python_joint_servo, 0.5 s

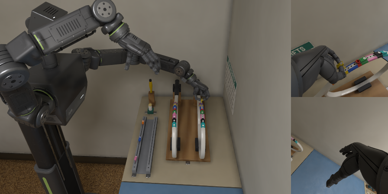R joints 161 31 -125 90 -60 76 -133, 484 -143 722, 0 0 -100, 100 0 0, 81, tips 13 -10 103, 18 89 104, 3 90 105, -11 90 102, -24 88 86. L joints 67 52 -73 73 75 -40 33, 667 303 297, 8 -34 -94, -99 -10 -5, 3, tips 16 -27 90, 16 -48 92, 5 -38 53, -9 -36 47, -18 -35 43. Torso joints 892. Base. Camera 683 -836 1097, -23 80 -56, 97 22 -8
right.servo_j([2.811, 0.535, -2.189, 1.577, -1.053, 1.318, -2.327])
right.gripper.move(0.081)
right.move_thumb(0.013, -0.010, 0.103)
right.move_index(0.018, 0.089, 0.104)
right.move_middle(0.003, 0.090, 0.105)
right.move_ring(-0.011, 0.090, 0.102)
right.move_little(-0.024, 0.088, 0.086)
left.servo_j([1.177, 0.906, -1.282, 1.273, 1.308, -0.702, 0.575])
left.gripper.move(0.003)
left.move_thumb(0.016, -0.027, 0.090)
left.move_index(0.016, -0.048, 0.092)
left.move_middle(0.005, -0.038, 0.053)
left.move_ring(-0.009, -0.036, 0.047)
left.move_little(-0.018, -0.035, 0.043)
torso.move(0.892)
base.move(0.000, 0.000, 0.000)

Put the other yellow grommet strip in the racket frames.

right.servo_j([2.810, 0.535, -2.189, 1.575, -1.053, 1.318, -2.328])
left.servo_j([1.171, 0.898, -1.284, 1.263, 1.296, -0.693, 0.579])
left.gripper.move(0.000)
left.move_thumb(0.016, -0.033, 0.088)
left.move_index(0.016, -0.043, 0.089)
